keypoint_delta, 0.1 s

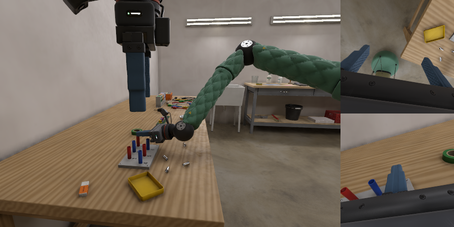R -140 297 796, -94 17 28, 28 -2 96, 0. L -46 46 299, 0 100 0, -6 0 100, 110. Camera 371, 0 25 97, 100 0 0

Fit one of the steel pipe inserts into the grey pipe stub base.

R500493501496503486505502515 L500507507498500492504499509
